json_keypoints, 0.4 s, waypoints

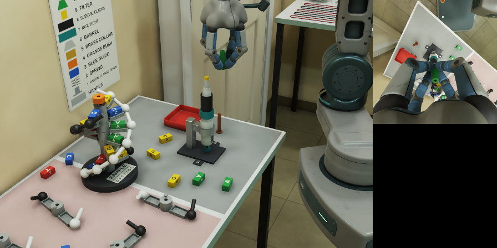R 293 -280 281, 0 1 -100, 75 66 1, 13, tips 0 -15 157, 16 0 156, 0 17 157, -16 0 157. Base. Camera 563 723 727, -14 -84 -52, -98 19 -3
{"arm": {"points": [293.0, -280.9, 401.0, 281.0, -291.1, 280.9, 305.7, -269.5, 281.1], "thumb": [0.0, -14.9, 156.5], "index": [16.3, 0.0, 156.1], "middle": [0.0, 16.9, 157.3], "ring": [-15.7, 0.0, 156.9]}, "base": [0.0, 0.0, 0.000]}

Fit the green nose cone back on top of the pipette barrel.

{"arm": {"points": [333.5, -288.8, 386.0, 326.1, -295.6, 266.0, 341.1, -281.8, 266.0], "thumb": [0.0, 7.2, 142.4], "index": [-15.5, 0.0, 133.3], "middle": [0.0, -19.0, 132.3], "ring": [19.2, 0.0, 132.0]}}
